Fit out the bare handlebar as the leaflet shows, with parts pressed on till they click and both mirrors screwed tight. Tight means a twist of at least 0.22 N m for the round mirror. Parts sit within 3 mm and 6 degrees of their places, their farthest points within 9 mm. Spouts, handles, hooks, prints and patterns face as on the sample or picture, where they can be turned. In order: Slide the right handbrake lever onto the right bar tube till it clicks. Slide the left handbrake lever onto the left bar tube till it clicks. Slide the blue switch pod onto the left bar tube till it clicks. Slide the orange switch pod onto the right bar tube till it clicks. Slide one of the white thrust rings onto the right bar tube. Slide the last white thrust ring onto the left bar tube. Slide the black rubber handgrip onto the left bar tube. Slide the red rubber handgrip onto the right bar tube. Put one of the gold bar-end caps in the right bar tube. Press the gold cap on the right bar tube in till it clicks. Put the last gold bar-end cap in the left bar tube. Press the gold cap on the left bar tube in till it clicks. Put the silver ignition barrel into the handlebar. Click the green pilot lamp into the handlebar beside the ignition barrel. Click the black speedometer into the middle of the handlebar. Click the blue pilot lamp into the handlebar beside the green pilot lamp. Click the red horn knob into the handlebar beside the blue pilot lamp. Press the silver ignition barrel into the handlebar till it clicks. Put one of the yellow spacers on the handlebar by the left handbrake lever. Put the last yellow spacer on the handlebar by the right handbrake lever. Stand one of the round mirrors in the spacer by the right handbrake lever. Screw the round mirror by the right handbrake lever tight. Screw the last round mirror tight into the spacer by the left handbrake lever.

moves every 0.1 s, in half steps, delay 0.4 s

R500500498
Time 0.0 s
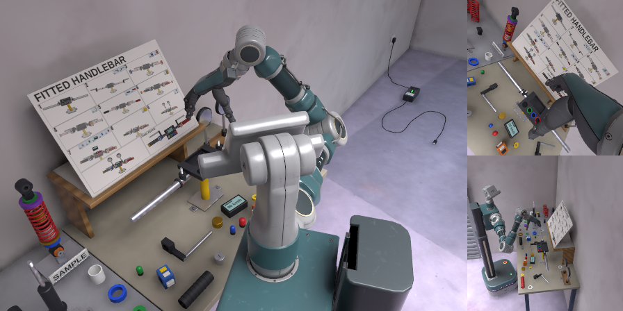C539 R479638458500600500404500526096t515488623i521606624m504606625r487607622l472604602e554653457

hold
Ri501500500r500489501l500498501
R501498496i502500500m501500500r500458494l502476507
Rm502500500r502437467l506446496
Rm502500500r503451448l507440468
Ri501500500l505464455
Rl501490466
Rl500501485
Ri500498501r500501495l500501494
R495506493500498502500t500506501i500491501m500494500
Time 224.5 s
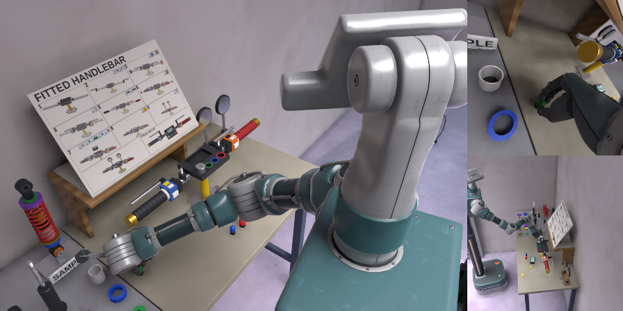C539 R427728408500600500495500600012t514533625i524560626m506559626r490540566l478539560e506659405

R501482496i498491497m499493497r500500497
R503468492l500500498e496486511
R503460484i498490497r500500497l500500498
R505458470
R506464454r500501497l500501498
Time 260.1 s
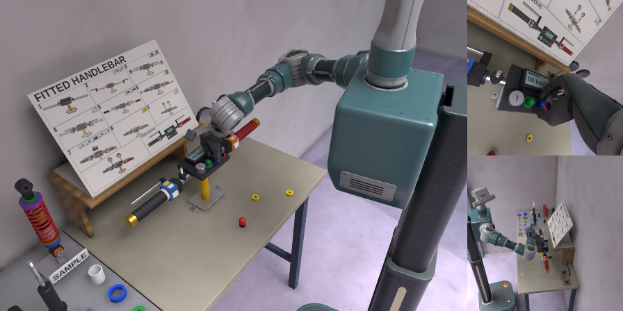C539 R478686479511599502447504585024t515528624i524566625m507567625r490541559l478540553e542634517

R501486496l501500502e497478506
Re500492502
R500500498r500500501l500500502
hold
R503500496t500497500i500503500m500503500
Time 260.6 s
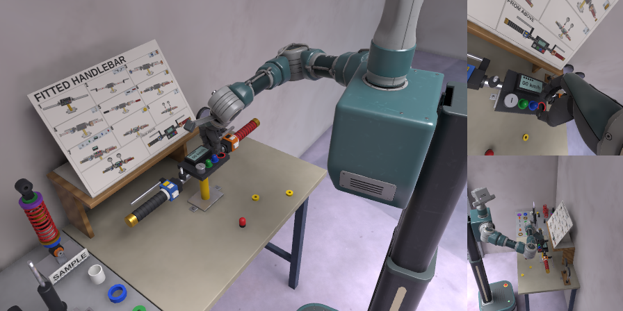C539 R478678479510599503446503584024t515527625i524566625m507567625r490540565l478540557e541629518

R513502494500498500500i500504500
R530506491500492500500i500503500
R554516481500486502500
R575526469500480502500l501499501
R582542450499476504500
R579558433499474504500e520534500
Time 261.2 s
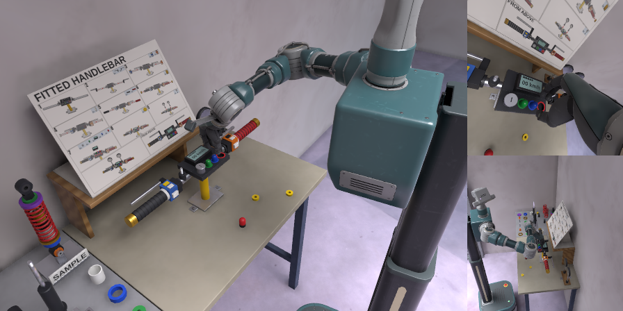C539 R480679478510599503444503583030t515524625i524570625m507569625r490540566l478540559e542629519

R566572417497474504500
R551580410497476504500
R531588418495474503500
R516594436495472505500e500544476
R497592461495472505500e508526489
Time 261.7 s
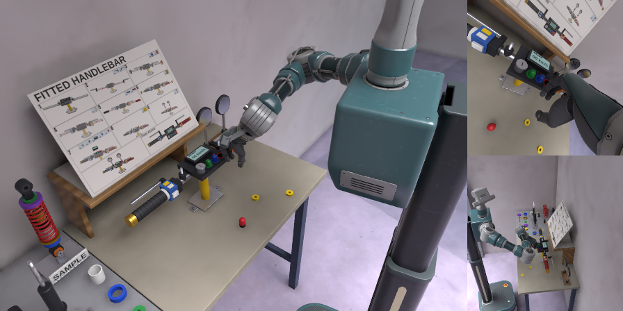C539 R498689467507600504430501571030t515524625i524570625m507570625r490540566l479539560e548638520

R483584481495474505500e511514496
R476562496497480504500
R482540501498486502500
R490518500
R498506500500498502500
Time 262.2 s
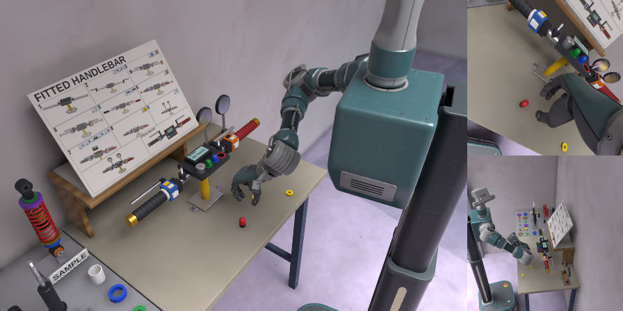C539 R502712451502600502415501553030t515524625i524570625m507570625r490540566l479539560e548648514

hold
hold
hold
hold
R498498500
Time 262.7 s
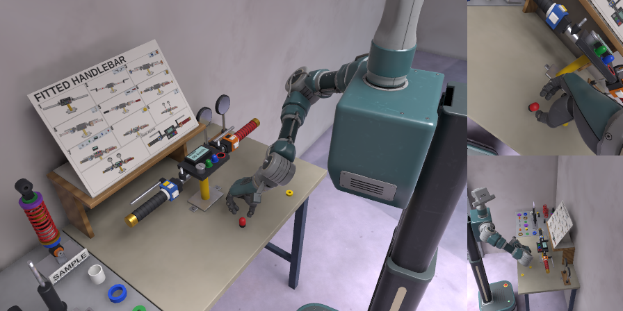C539 R499719451500600500411500545030t515524625i524570625m507570625r490540566l479539560e549649514

hold
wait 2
R500510498
R500520498
R501530496
R501532496
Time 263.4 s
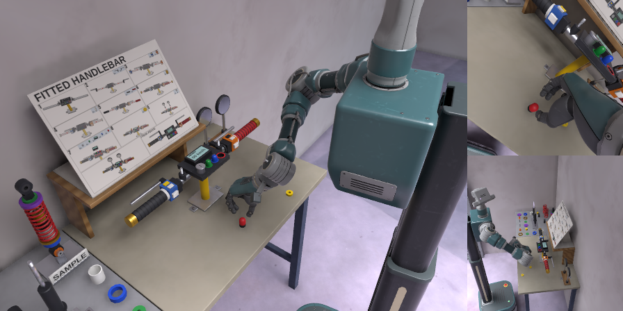C539 R498719451500600500411500545030t515524625i524570625m507570625r490540566l479539560e549649514

R503530496
R502520498e498502498
Re496496501
hold
R500500498
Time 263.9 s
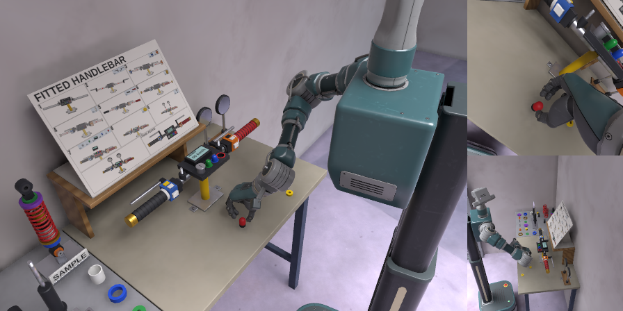C539 R498726451500600500411500545030t515524625i524570625m507570625r490540566l479539560e550652513

hold
Rt500503500i500498500m500498500
Rt500506500i500496500m500496500
R500502498i500496500m500496500
Rt500505500i500495500m500496500
Rt500504500i500496500m500496500
Rt500505500i500495500m500496500
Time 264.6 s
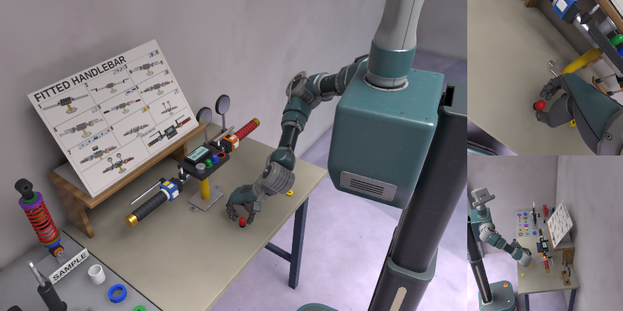C539 R498727451500600500411500545026t515527625i524568625m507568625r490540566l479539560e549652512

Rt500500499i500495500m500495500
Rt500504499i500499500m499499500
Rt501511496i499497498m499497498r500500498l500501498
Rt502518494i499495497m499495497r500500497l500500497
Rt502517494i499492497m500493496l501500497
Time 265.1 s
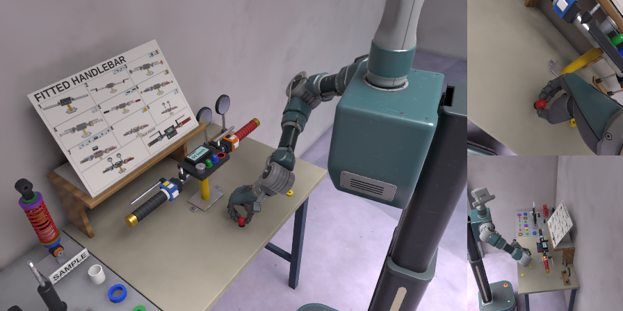C539 R498728451500600500411500545016t515531625i524562626m507562625r490540566l479539560e549652512

Rt501515495m500493497r500500497l501500497
R501494496r500500497
R500484498i498492498r500500497l500500498
R500468500r500500497l500500498
R499450506
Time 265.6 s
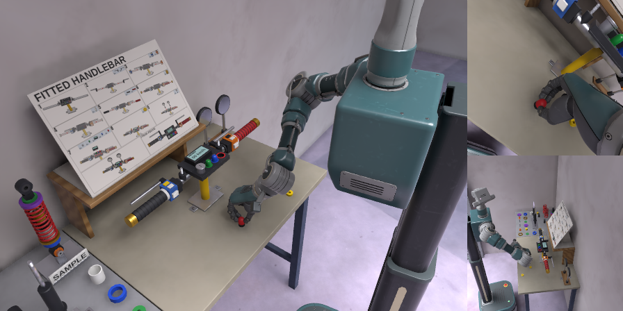C539 R498728451500600500411500545013t515534623i524562625m506562624r490540563l479539556e549652512

R495428515r500501497l500501498e503458527
R491410527e506444534
R487396536e513432541
R486390544r499501498l500501499e521426542
R483386550500502498500e525420541
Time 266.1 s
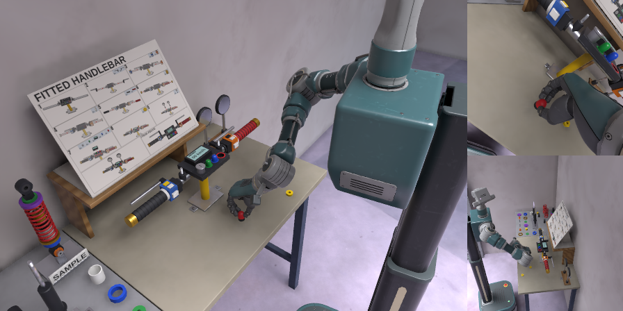C539 R498718453500600500411500545013t515534624i524562625m506562625r491540559l479540553e550647515

R480388551e532422538
R473402558e537430531
R466422565500500500500r500502499l500501499e544440528
R458452572e543456522
R456478571e536472515
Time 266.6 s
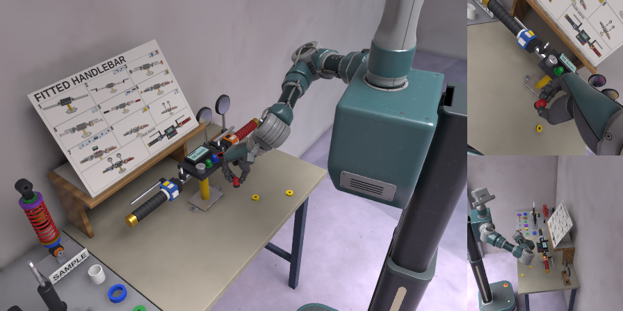C539 R494690465501600500411501546013t515534624i524562625m506562625r490542556l478541551e555629525

R463502558
R472514540
R487518518
R495514505
hold
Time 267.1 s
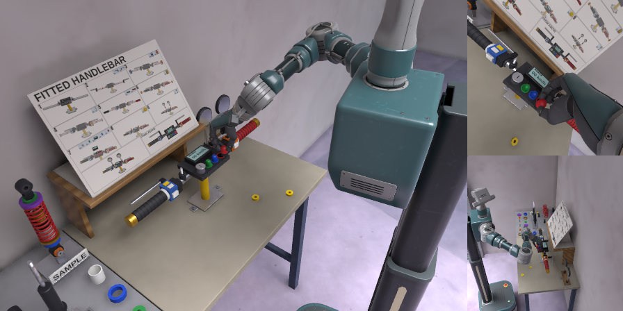C539 R484679482501600500411501546013t515534624i524562625m506562625r490543555l478542551e563619530

hold
hold
R501498496500498500500
R501500496
R503500494504500503500
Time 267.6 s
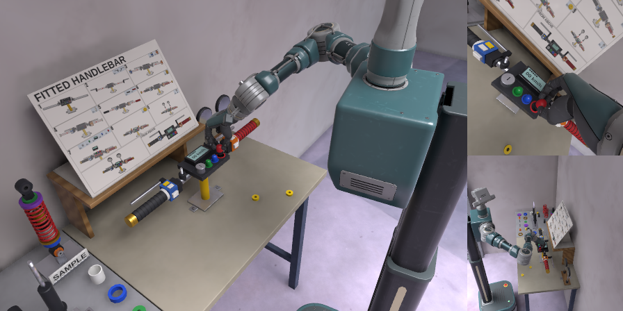C539 R482682485501600500411501546013t515534624i524562625m506562625r490543555l478542551e564620530

R503502494506502503500
R505506493508500503500t501514496i499491497
R505510493508500503500
R503512494
R501510496
R500508498
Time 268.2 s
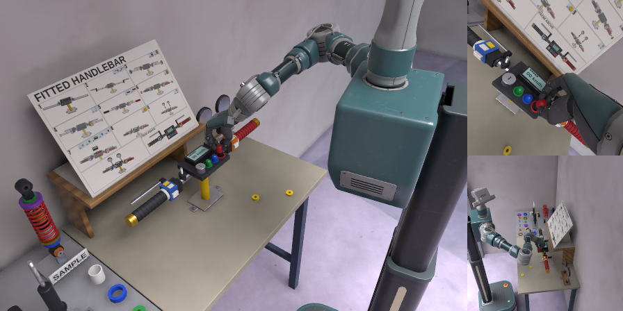C539 R483683485499600503411498546013t515534624i524562625m506562625r490543555l478542551e563621530

R503506496
hold
hold
hold
R500506498496500497500t502522492i497488496m500490496
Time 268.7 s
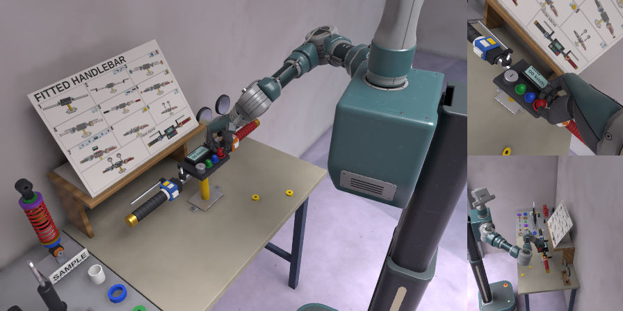C539 R483685485498600505411496546013t515534624i524562625m506562625r490543555l478542551e563622529

R500514498491500492500t502525490i497487495m500488495
R504524499492500490500t503525490i497486495m499487495
R507532497496500491500t503525490i498486495
R511542496498500491500
R511546496499500492500t504526489i499488496m500488495
R511546496
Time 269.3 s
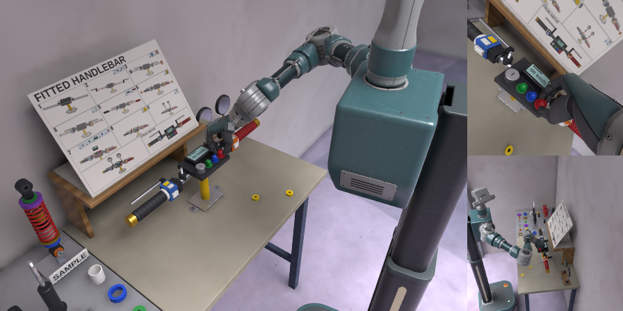C539 R483687485501600501411501546012t514535624i523561625m506562624r490543555l478542551e563622529

hold
R511540496
hold
R511538496
R509528496e500502500
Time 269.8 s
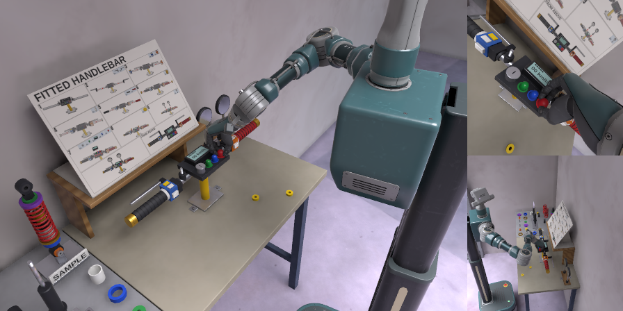C539 R483688484502600501411501546011t514536623i524561624m505562624r490543555l478542551e563623529

R505516497499500496500e502496502
R503504496498500500500
R501492496500500502500
R501492496
hold
R501494496
hold
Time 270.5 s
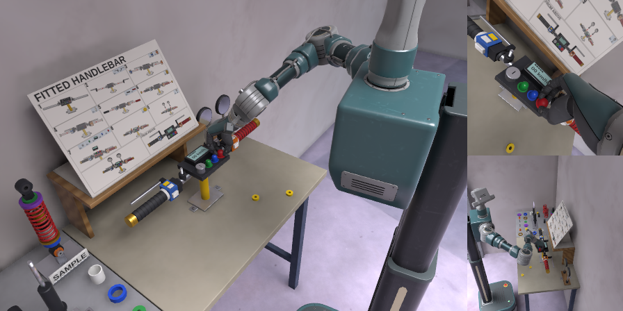C539 R483688484502600500411502546011t514536623i525562625m505563625r490543555l478542551e563622529

Rt503519493i498490497m500490496
R501496496t501507498i499497499m500497499
Rt500499500i500501500m500501500
R501500496t500499500i500501500m500501500
R501500496500502500500t500499500i500502500m500502500
Rt500498500i500502500m500502500
Rt501494500i500505500m500505500r500499501l500499501
R500494498t501493500i499504500m501505500r500499502
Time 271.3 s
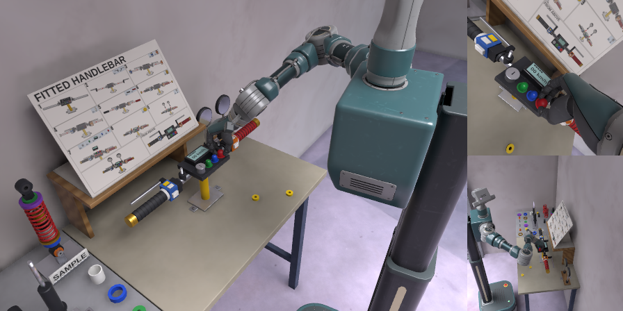C539 R483687484502600500411501546015t514533624i525563625m505564625r490543555l478542551e563622529

R502486498m501502500r500498506l501498505
R502472498500498500500m501499500r500499504l501499504
R502464498r500499506l501499506
R500464498r500499505
R501474496r500498503l500499503
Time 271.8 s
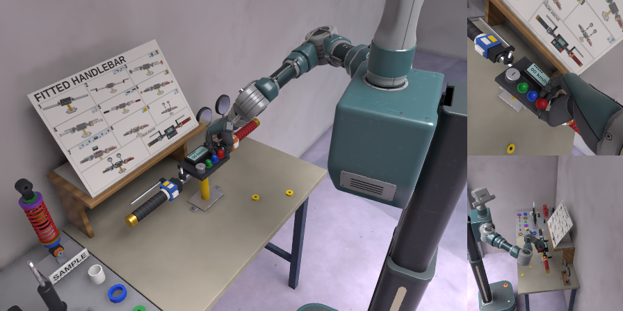C539 R483687484502600500412501547027t514527624i524568625m506570625r490542557l478541552e563622529

R501486496r500500502
Rr500500501l500500501
hold
hold
Rt505501501i500504501m500501500
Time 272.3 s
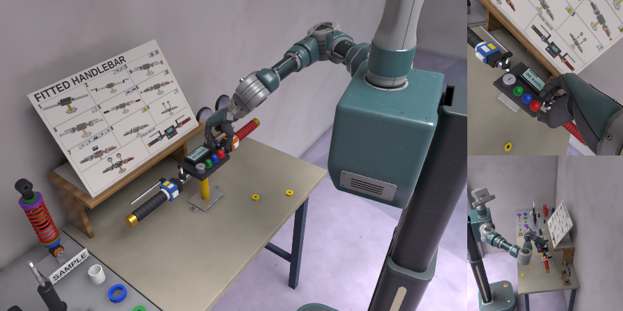C539 R483679484502600500411502546028t514526624i524568625m507568625r490540565l479539559e564619530

Rt528514498i502524500m500512503r500499505l500500501
Rt547533486i502547492m500535504r498509535l500500516
Rt545551469i502560478m499564491r494551554l493522540
Rt519557458i501545476m498564478r493595530l481565535
Rt492547463i500524481m498540479r495587498l482576510
Rt491525479i500509491l488556485
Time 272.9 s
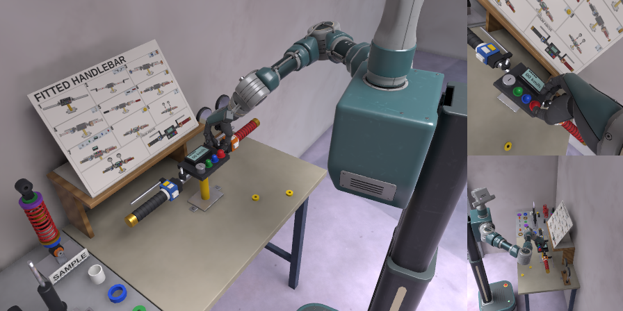C539 R483679484502600500411502546035t544539622i526595625m507584629r490539578l479538564e564619530

Rt496507493i499500500m499503498l497522486
Rt500492507i493478518m499478513r500493504l499505495
Rt493478514i490445529m499431515r502455516l502480513
Rt481465512i493420520m501405481r505414496l510442512
Rt468458500i498435506m503428453r507419458l517425481
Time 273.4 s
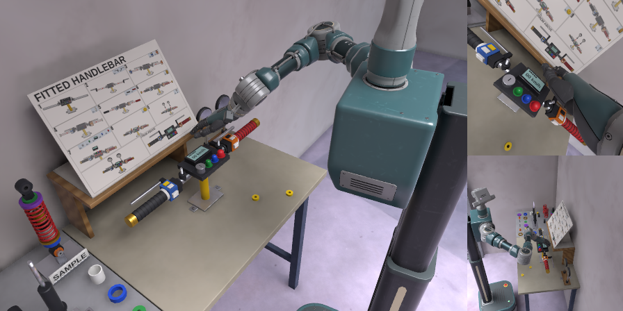C539 R483679484502600500411502546028t561601575i526641600m504648608r483638604l459619589e564619530

Rt472466493i501466498m502469456r506455448l514446458
Rr502490467l510482465
Ri500497499m500499494l503498485
Rt496496498m500500497l501500495
R492500486501500504500i500496499r500500499l500500497
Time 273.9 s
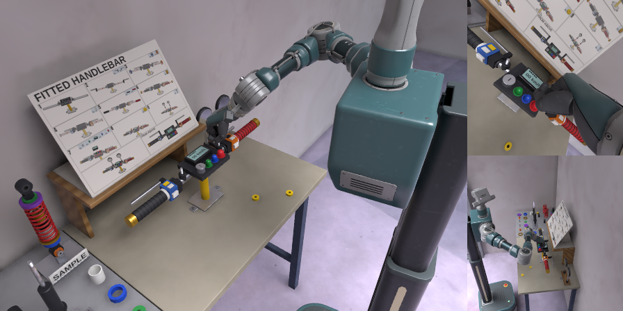C539 R483679484502600500411502546000t531554585i517554626m506544581r490541577l475540576e564619530

R476502465506500511500t498498499e462508487
R465504447507500516500i500497499
R462506442509500518500
R465506445509500518500
R465506447509500518500
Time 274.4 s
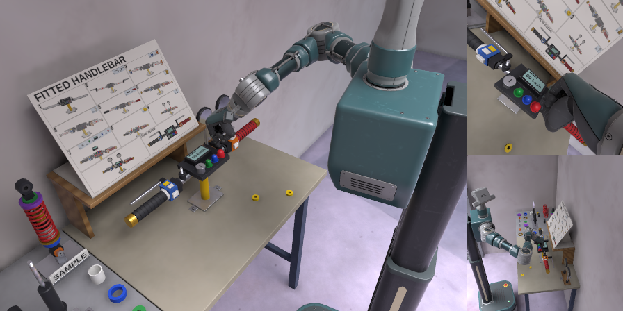C539 R481679482498600501411498546000t522544581i517549625m506544574r490540566l478539560e560620529

R470508454507500516500
R478516465504500511500e467520478
R489522480e482512487
R502526490
R509530498500500498500
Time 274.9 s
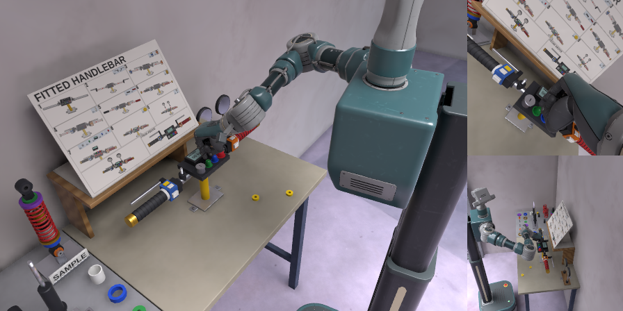C539 R471681469484598509413482545000t521544581i517548624m506544574r490540566l478539560e546627522

R514544499501500494500i500499500
R514550501499500492500i501496499
R516554501500500490500i500498499
R516558503500500488500i500498499
Ri500499500
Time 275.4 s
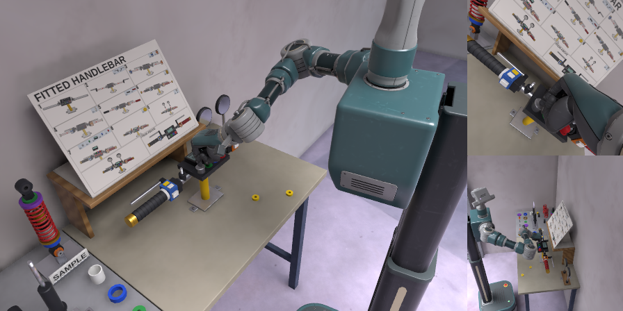C539 R469685467480598510413478545000t521544581i517549625m506544574r490540566l478539560e544629520

hold
hold
Ri500497499
Ri501496499
Ri501494498
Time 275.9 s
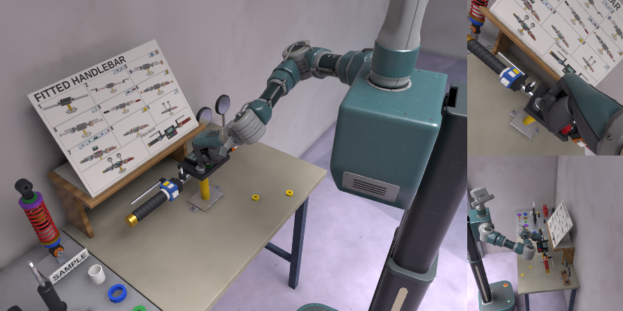C539 R470685466480597510413477545000t521544581i517551625m506544574r490540566l478539560e544630520

R509550506i501493498
R507538505500500488500i501493498
R503516505500500490500i501492497e500494502
R500488502499500494500e497482504
R498466500500502498500i501492497e495474505
R497454495i501497499
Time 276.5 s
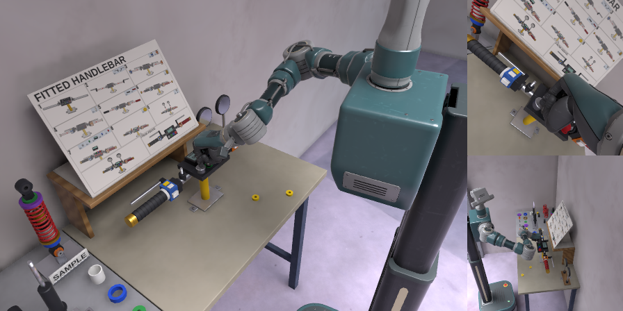C539 R470685466480597510413478545000t521544581i517551625m506544574r490540566l478539560e544630520

R497464493502500502500i499503501
Ri499504502
hold
Ri500502501
hold
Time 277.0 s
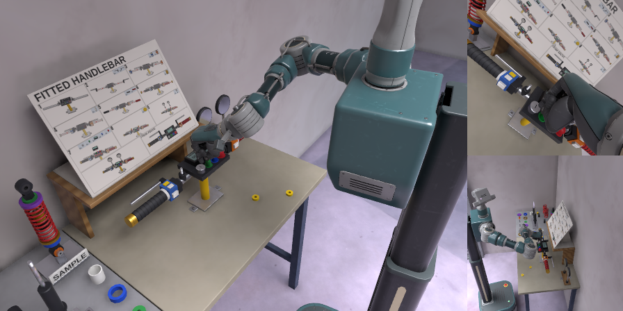C539 R469679467481598510413479545000t521544581i518543623m506544574r490540566l478539560e543625521

hold
R503500496
hold
R503500496
hold
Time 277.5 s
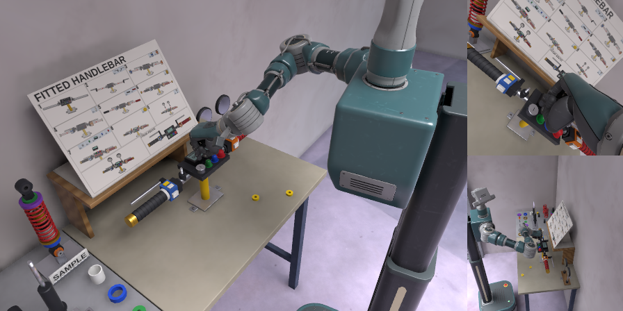C539 R469678467481598510413478545000t521544581i517548625m506544574r490540566l478539560e543625521

R501500496
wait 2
Rt500501507i499508502
Rt498492529i497527504
Rt495468542i497545502
Rt495449532i499546496l501500500
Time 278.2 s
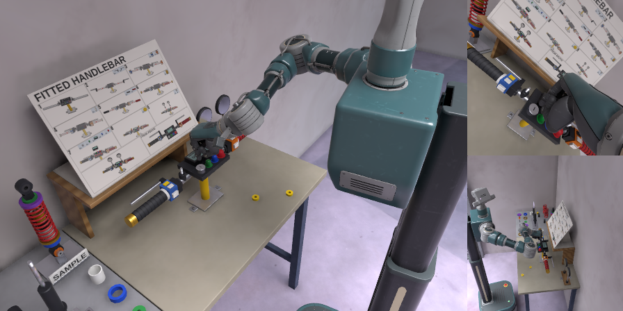C539 R469678467481598510413478545000t521544581i517548625m506544574r490540566l478539560e543625521

Rt497456513
Rt499474499
Rt499489498
hold
Rt500500501i500501500
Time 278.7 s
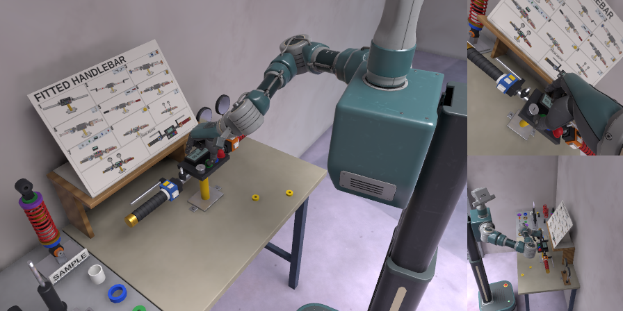C539 R469678467481598510413478545057t516499625i515598626m506544574r490540566l478539560e543625521

R503502496t500512501i500496500
R507504497t500513501i500490500
R509506496t500512500i500489497
R511506496498500498500t500508496i500490491
R511508496t500510490i500489483
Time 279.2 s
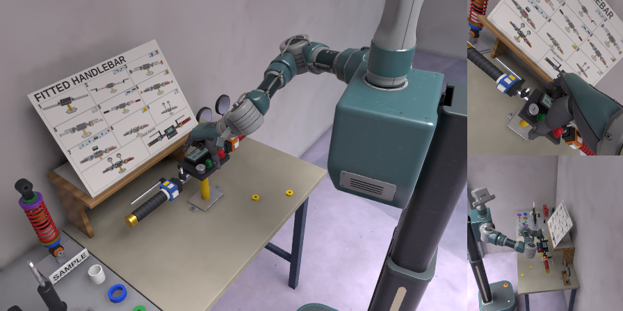C539 R469678466481598510413478545060t515496625i515597626m506544574r490540566l479539560e543625521

R513508496t501512484i501489486
R520514493t501509486i502490492
R528520493498502498500t501508492i501497498
R536526490499502496500t500503497i501497499
R540530491499502496500t500505499i500498500
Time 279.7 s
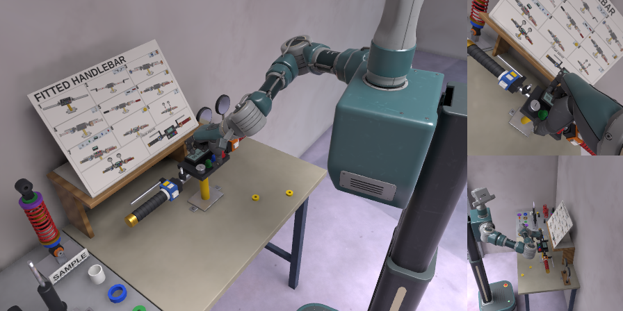C539 R471680466482598509413480545033t516512615i516578610m506544574r490540566l479539560e544626521

R545534490497500495500i500496499m500500499r500500499l500500499e518514503
R548536491497500495500t500501500i500499500m500500501r500499500l501500500
R553538489497502493500t500501499i500497499m500500499r500500499
R555540488497502493500t500506498i501492498m500500497r500500497l500501498
R557542488497502493500t500501500i500500501m501500500r500500501l500501500
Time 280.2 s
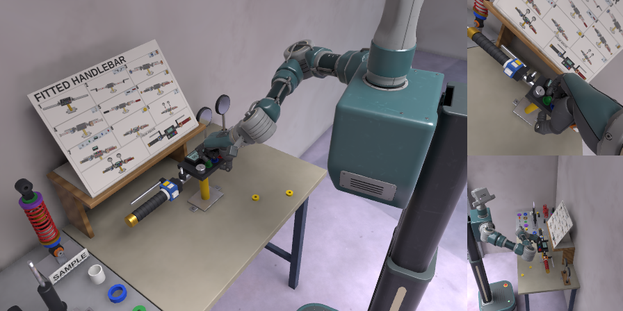C539 R480687464485599508413483546021t516521606i517572607m506544574r490540566l479539559e548631522

R559544488497502493500t500499501i499504501m500500502r500500501l500500501e526522503
R559544488497502495500t500497501m500500502r500500502e524520502
R559544488497502495500
R567554492498502491500
R574568497496500491500
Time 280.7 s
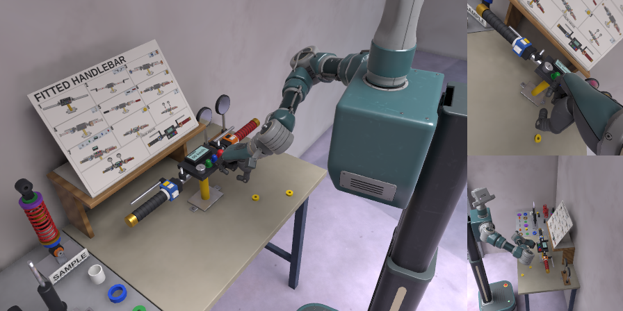C539 R495697462490599505413489548018t516523606i517570607m507543574r490540566l479540559e554637522

R562578517496500491500e557512512
R536580547497498493500e558490519
R505576570497496493500
R487572583499494496500
R481556572499496496500
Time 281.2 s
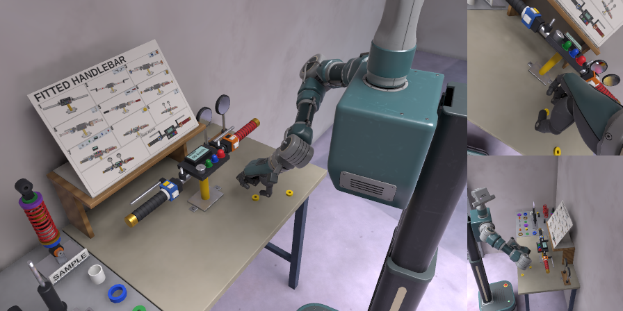C539 R512713462497600502413496549021t516522606i517572607m506544574r490540566l479539560e564643523

R487538550
R491518525500498500500
hold
hold
hold
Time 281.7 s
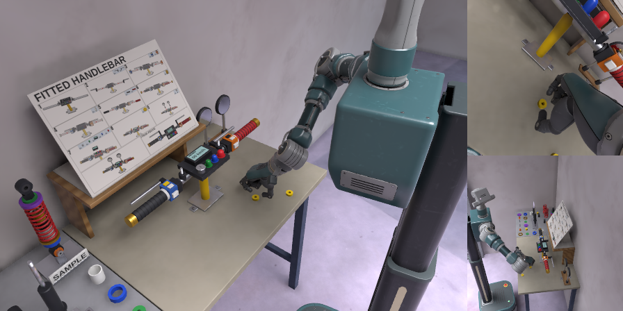C539 R510729479501600500411501546021t516522606i517572607m506544574r490540566l479539560e573639526

R500508498
R500516498
R500526498e492508497
R500528498e491510494
R500524498500500500500e495510495
R501516496e498506498
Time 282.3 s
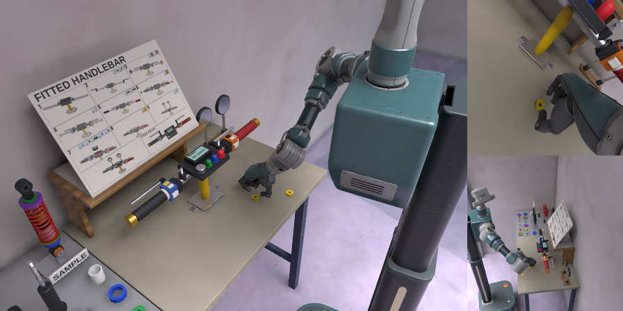C539 R510731481500600500411500546021t516522606i517572607m506544574r490540566l479539560e573639526

hold
R502502498
hold
Ri500500501
Rt500502500i500498501
